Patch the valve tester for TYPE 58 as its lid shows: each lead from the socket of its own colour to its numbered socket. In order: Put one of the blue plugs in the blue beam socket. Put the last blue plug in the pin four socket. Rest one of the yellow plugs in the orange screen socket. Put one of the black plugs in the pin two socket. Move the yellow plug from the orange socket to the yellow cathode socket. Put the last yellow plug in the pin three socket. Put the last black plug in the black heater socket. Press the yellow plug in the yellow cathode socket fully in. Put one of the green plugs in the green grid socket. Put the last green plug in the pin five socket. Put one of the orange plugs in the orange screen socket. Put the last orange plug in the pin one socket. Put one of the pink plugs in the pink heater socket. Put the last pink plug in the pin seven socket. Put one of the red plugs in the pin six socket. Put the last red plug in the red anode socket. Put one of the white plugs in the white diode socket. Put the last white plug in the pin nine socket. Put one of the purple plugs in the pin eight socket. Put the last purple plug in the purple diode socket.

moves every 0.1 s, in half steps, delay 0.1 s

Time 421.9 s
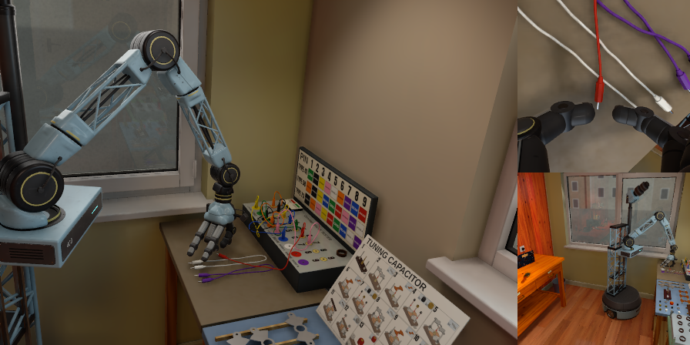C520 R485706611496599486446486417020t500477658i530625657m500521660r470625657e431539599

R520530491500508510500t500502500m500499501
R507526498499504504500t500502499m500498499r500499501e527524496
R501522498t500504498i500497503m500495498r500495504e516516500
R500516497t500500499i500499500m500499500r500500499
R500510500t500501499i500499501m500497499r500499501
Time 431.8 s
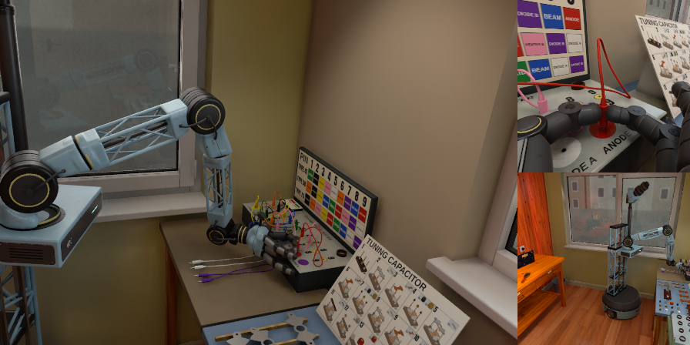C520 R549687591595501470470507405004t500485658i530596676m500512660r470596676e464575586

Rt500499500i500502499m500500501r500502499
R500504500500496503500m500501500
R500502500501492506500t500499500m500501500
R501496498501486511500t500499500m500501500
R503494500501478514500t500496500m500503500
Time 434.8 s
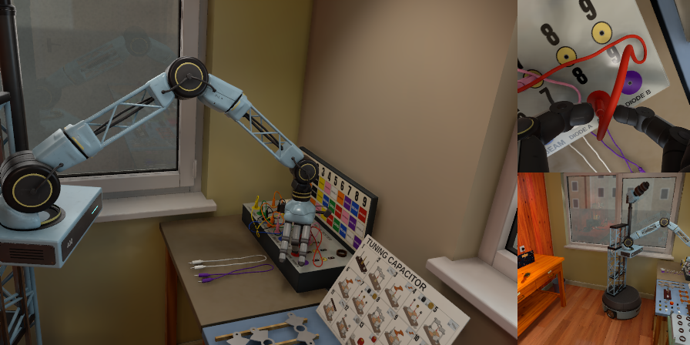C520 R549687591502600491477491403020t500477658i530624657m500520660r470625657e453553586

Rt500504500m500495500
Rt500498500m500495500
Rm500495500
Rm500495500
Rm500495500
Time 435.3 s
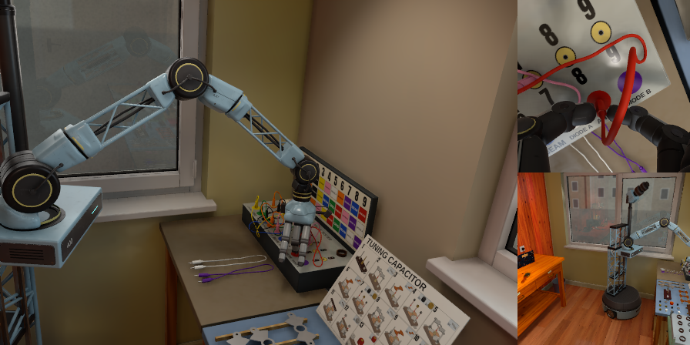C520 R549687591502600491477491403012t500478658i530624657m500513660r470625657e453553586

Rm500495500
Rt500504499m500496498
Rt500509496i500495504m500491494r500496503
Rt500512494i500493506m500488491r500492507
Rt500510495i500493506m500487492r500492507
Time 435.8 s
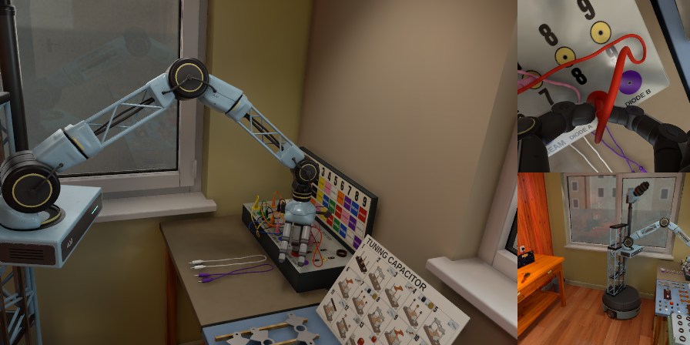C520 R549688591502600491477491403007t500479658i530622659m500510660r470622659e453553586

Rt500511495i500492506m500486492r500492506
Ri500492506m500485492r500492506
Ri500492506m500485491r500493505
Rt500511495i500492505r500492505
Ri500492505m500484490r500493505
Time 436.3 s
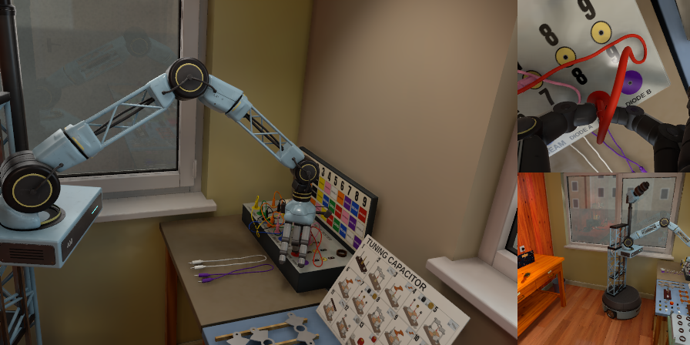C520 R549688591502600491477491403006t500480658i530609669m500510660r470610669e453554586

R496500499499500492500t500511494i500494504m500483490r500494504
R494504498499500486500i500493504r500495503
R496512499498500490500t500512494i500495502m500482489r500500499
R500520497t500513493i500498501m500481488r500501499
R497528497i500498501r500499501
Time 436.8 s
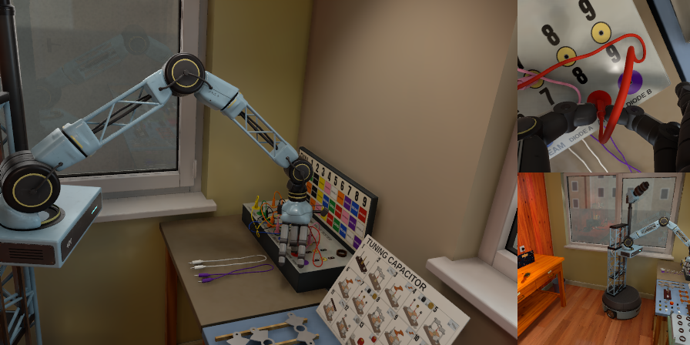C520 R549688591509599490476492403006t500480657i530600674m500510659r470604672e450551588

R493530499i500496502r500495503
R496524499i500497501r500496502
R497524500499500502500i500498501r500501499
R498522499i500498501r500500499
R498522496i500497501r500498501
hold
R497522495r500495502
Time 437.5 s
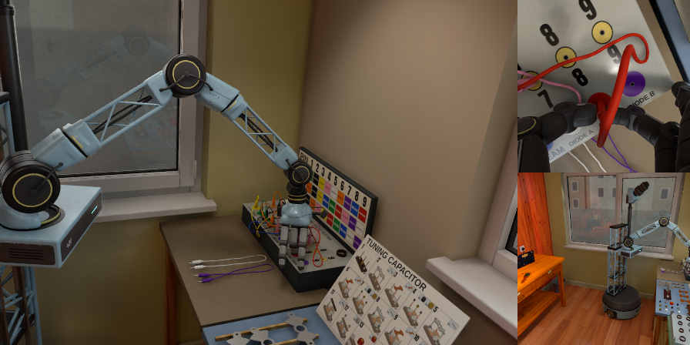C520 R549690591509599490476493403006t500481656i530594677m500510658r470599675e451552588

Rr500497501
hold
R498520496t500509496m500486493r500499500
R498512496t500503499m500495498r500501500
R498502496t500499500m500499500
R495492496m500501500
R494482498t500499500m500501500
R486470501m500501500
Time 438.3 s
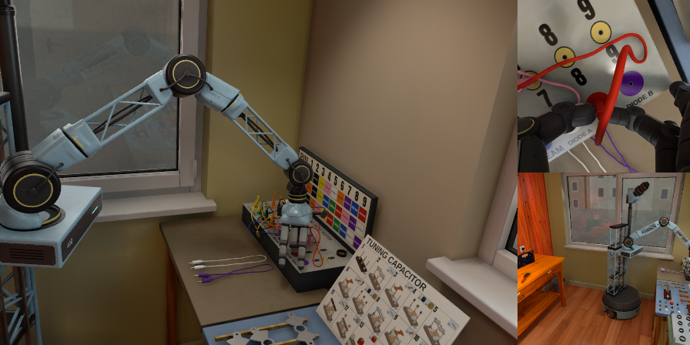C520 R548689591509599490476492403010t500478657i530594676m500511658r470598675e450551588

R475460505t500498499m500503500
R461458509t500494500i500511494m500510501r500510494
R453460510t500490502i500519489m500514501r500516491
R451450512i500522487m500513501r500520487
R454442511t500495501i500519488r500515490
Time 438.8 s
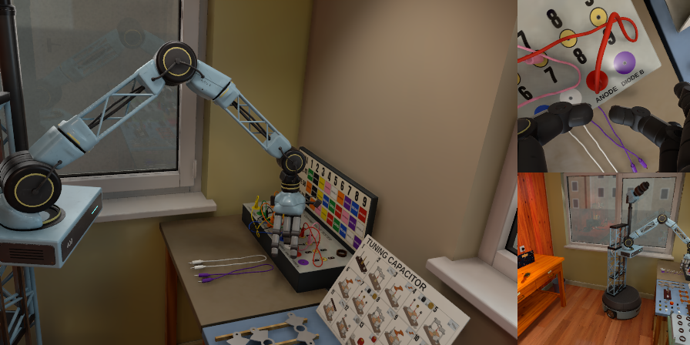C520 R541680592509599490476492403022t500474657i530603672m500519659r470606671e443542588

R464448509t500499500i500513491m500504501r500506495
R476464506t500501500i500508494r500505496
R490482502r500506494
hold
R500500500i500501499r500503497
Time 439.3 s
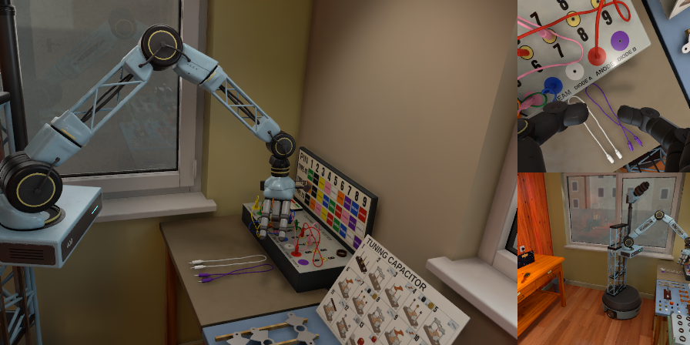C520 R533669594509599490476492403034t500470658i530624658m500527660r470621660e433533587

Ri500501499r500505496
R497500500r500505496
R489504501r500505496
R476510501500498497500t500502500m500498500r500501499
R456520503t500505500m500495500
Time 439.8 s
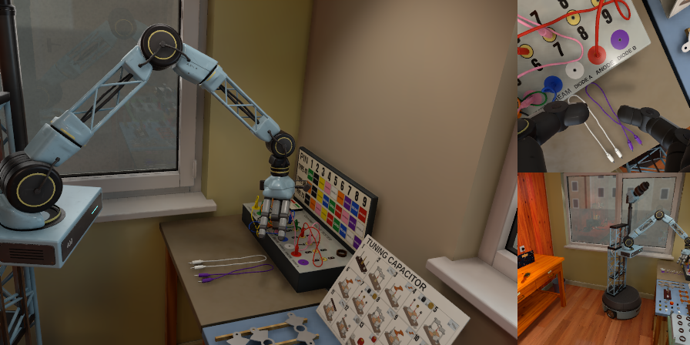C520 R532669595508599490476492403033t500470658i530625657m500527660r470624658e433533588

R435528503501496496500
R415536505499494494500t500504500m500495500
R400542505499494494500t500503500
R393546507498494493500t500503500
R391548506498494493500t500500499i500499501m500497499
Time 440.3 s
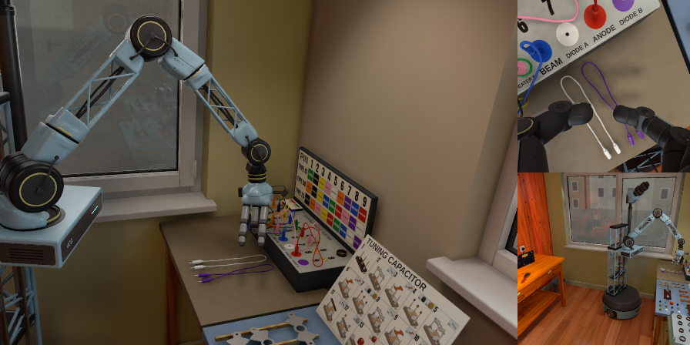C520 R511678596514599490480493402022t500475658i530625657m500521660r470624657e421526591

R390546507499494494500t500502498i500495504m500493497r500496503
R390548507499494494500t500499500i500500499m500499500r500500499
R390548507498494493500t500501501i500501499m500502501r500501499
R390548507498494493500
R391546506499494494500
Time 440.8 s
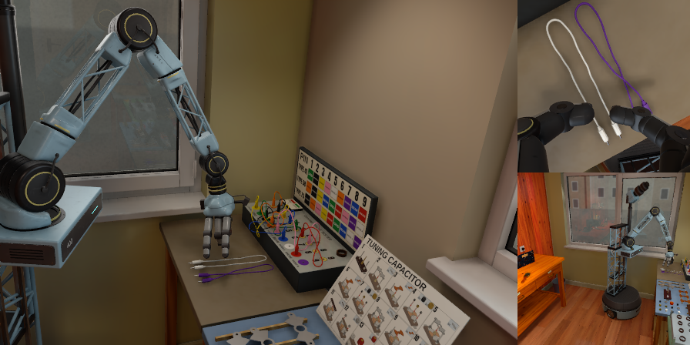C520 R482691598521597490486493401019t500476658i530624657m500519660r470624657e409524599

R398544504499494494500
R412538505499494494500
R429530504498496496500
R452522502500498497500
R470512501498498499500
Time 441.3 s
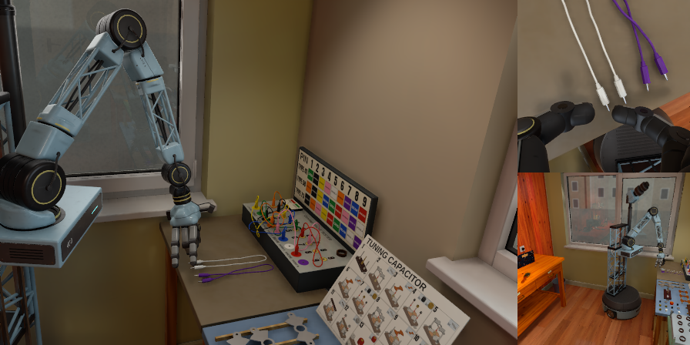C520 R459701599527596491490493401020t500477658i530625657m500520660r470625657e400527608

R486506501
hold
hold
hold
R511504499496488507500
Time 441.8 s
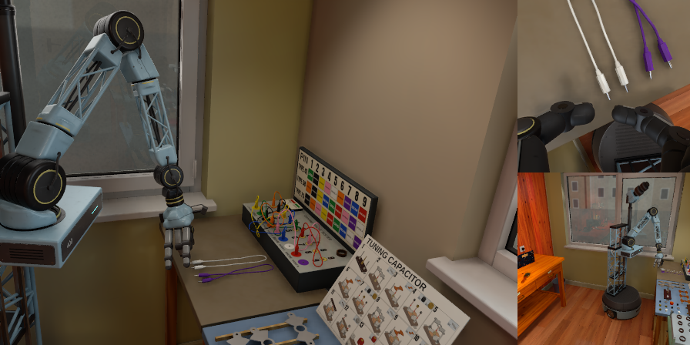C520 R456703600527596490491493401020t500477658i530625657m500520660r470625657e399527610

R524510499490476515500
R540514499487462525500
R546518501484454531500
R545522499486456530500
R533526498491466524500t500502500m500499500
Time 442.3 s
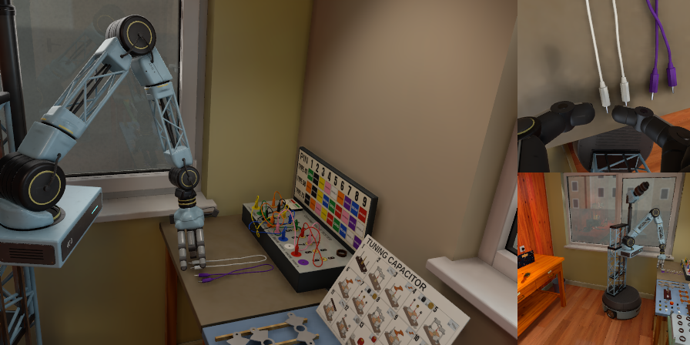C520 R464706600513598486522483404020t500477658i530625657m500520660r470625657e415532604

R516528500497482513500t500502499i500499501m500497499r500499501
R506526499t500501500i500501500m500499500r500501500
R500520500t500501499i500499501m500498499r500499501
R499512502500500500500t500501500i500500499m500499500r500500499
Rt500504501m500496501
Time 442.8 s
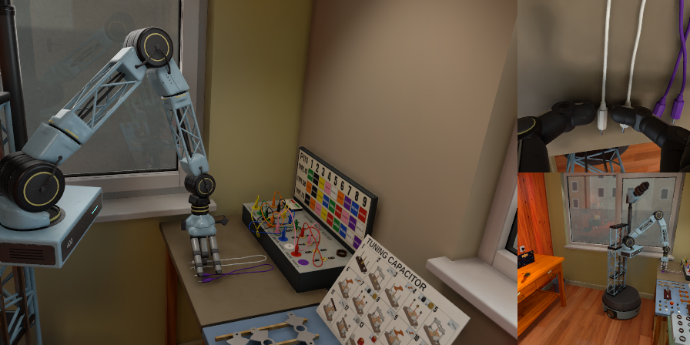C520 R467712600506598484534483408016t500479657i530625657m500519660r470625657e422536604

R500506497i500502498m500496501r500502498
Rt500504501m500496501
Rt500503501m500496501
Rt500503501m500501501
Rt500499500m500500501
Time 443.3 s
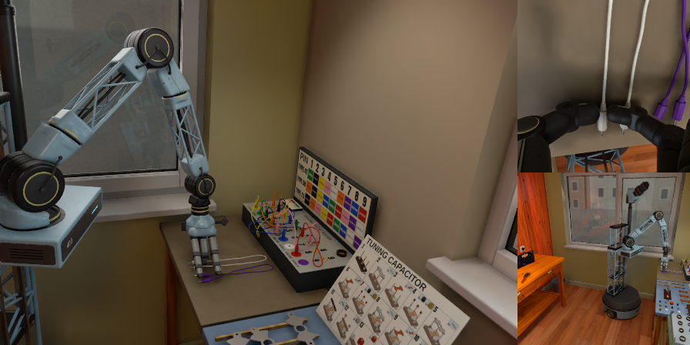C520 R468712600506599484535483408006t500483657i530621660m500513660r470621660e422536604

Rt500501499i500502498m500496498r500502498
Ri500500499r500500499
R498502499i500499500m500495498r500499500
R498498499
R498488499
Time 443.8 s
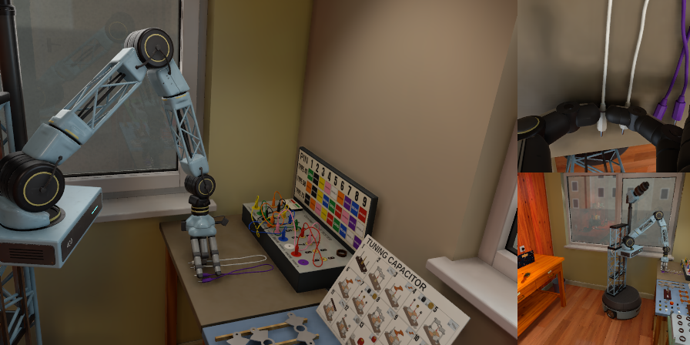C520 R468712600506598484535483408005t500484657i530617664m500512659r470617664e422536604

R498478499
R500464500t500503499i500504496r500504496
R500456500
R500460500
R501470498
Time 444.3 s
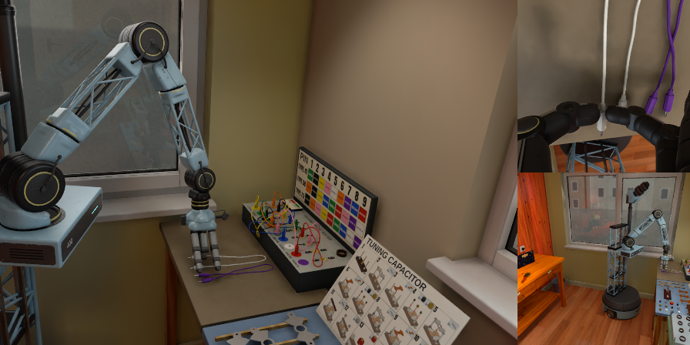C520 R467704599506598484534483408005t500484657i530614666m500512659r470614666e417530600

R501486498
R500494500
hold
hold
R510496498505500497500
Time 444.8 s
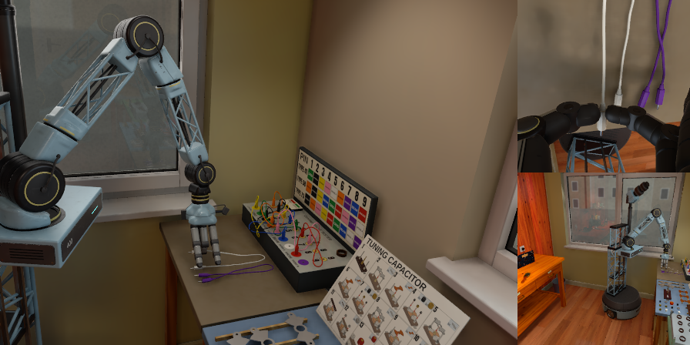C520 R467701599506598484534483408005t500484657i530614666m500512660r470614666e416528599

R518492494512498495500
R525488492518498494500
R529486490519498493500
R533484491520498491500
R535482490520498491500
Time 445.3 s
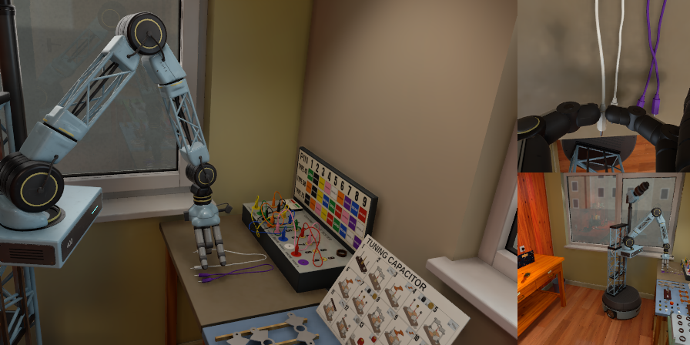C520 R473699598512599496535492407005t500484657i530614666m500512660r470614666e422524586

R537480489520498488500
R537482489519498487500
R537482489517500486500
R539480488517500486500
R555472484520498475500
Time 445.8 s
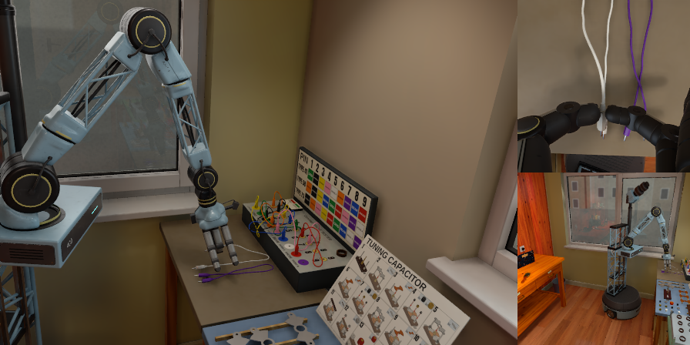C520 R483694596522597511536502407005t500484657i530614666m500512660r470614666e428521570

R579462480523498462500e523494415
R596454476524500452500e522498433
R601450475521500447500
R604448472519502443500
R604450472519502443500
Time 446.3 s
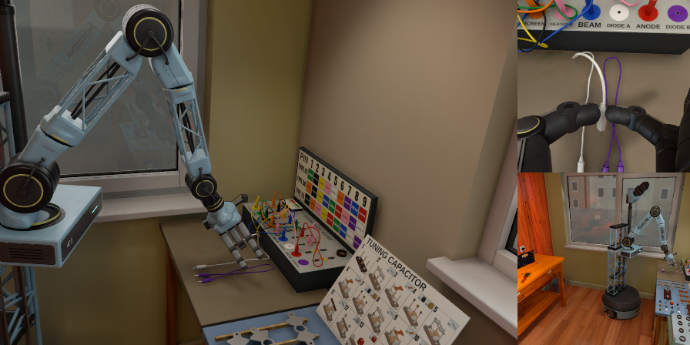C520 R504684591552581527539506408005t500484657i530614666m500512660r470614666e434519552

R604450472519504443500
R607450472520504441500
R607454472520504441500e574568483
R607460472520504441500e582582485
R599474475519502446500e584594487
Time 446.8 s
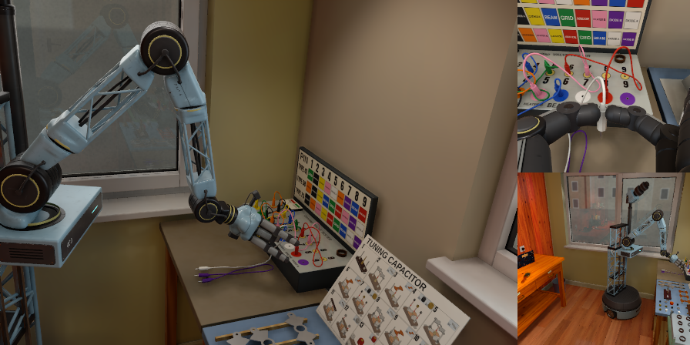C520 R532669584584541536539501408005t500484657i530614666m500512660r470614666e447530545

R586490478517502452500
R567510482514502462500
R546526489510502472500
R525540495507502482500
R510550498
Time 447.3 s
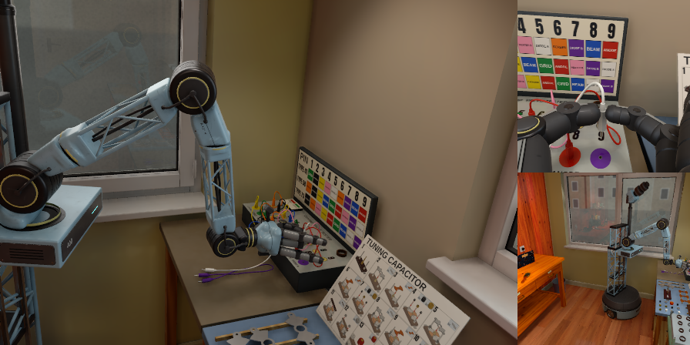C520 R552667579593503537537499407005t500484657i530614666m500512660r470614666e465552542

R502548501
R500542500
R500530500
R498522499
R500510500
